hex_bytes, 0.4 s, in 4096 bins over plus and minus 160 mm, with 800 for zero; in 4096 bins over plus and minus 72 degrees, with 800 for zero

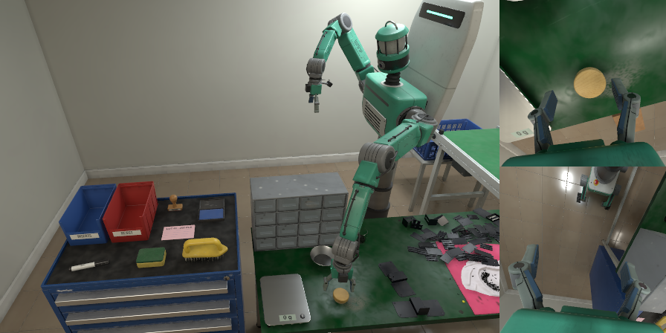R 311 690 1662, 0 100 0, 7 0 -100, 116. L 302 1092 844, 0 100 0, 100 0 -9, 86. Base. Camera 1145, -2 53 85, 100 4 0

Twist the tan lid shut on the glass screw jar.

8008008008008008000007C688E904800800800424800800800
